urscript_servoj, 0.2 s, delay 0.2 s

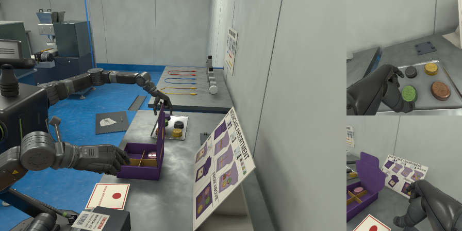R joints 86 71 -53 100 98 -55 21, 562 -287 212, 18 49 -85, 93 19 31, 48, tips 15 4 125, 15 90 126, 6 44 74, -10 41 66, -21 39 60. L joints 106 67 -93 83 86 -53 39, 624 403 82, 8 -33 -94, -97 -26 0, 49, tips 15 -3 124, 15 -90 125, 6 -44 74, -10 -40 66, -21 -39 60. Torso joints 178. Base. Camera 782 -867 656, -7 91 -42, 100 9 2
servoj([1.5086, 1.2352, -0.9190, 1.7509, 1.7107, -0.9619, 0.3606]) # right
rq_move(128) # right
set_thumb([0.015, 0.004, 0.125]) # right
set_index([0.015, 0.090, 0.126]) # right
set_middle([0.006, 0.044, 0.074]) # right
set_ring([-0.010, 0.041, 0.066]) # right
set_little([-0.021, 0.039, 0.060]) # right
servoj([1.8498, 1.1645, -1.6179, 1.4412, 1.5076, -0.9174, 0.6893]) # left
rq_move(126) # left
set_thumb([0.015, -0.003, 0.124]) # left
set_index([0.015, -0.090, 0.125]) # left
set_middle([0.006, -0.044, 0.074]) # left
set_ring([-0.010, -0.040, 0.066]) # left
set_little([-0.021, -0.039, 0.060]) # left
set_torso([0.178])
set_base([0.000, 0.000, 0.0000])

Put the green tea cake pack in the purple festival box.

rq_move(127) # right
set_middle([0.006, 0.044, 0.075]) # right
set_little([-0.021, 0.039, 0.059]) # right
servoj([1.7955, 1.1683, -1.6261, 1.4486, 1.4864, -0.8576, 0.7007]) # left
rq_move(151) # left
set_thumb([0.015, -0.012, 0.124]) # left
set_index([0.015, -0.081, 0.125]) # left
set_middle([0.006, -0.044, 0.071]) # left
set_ring([-0.010, -0.040, 0.064]) # left
set_little([-0.021, -0.039, 0.058]) # left
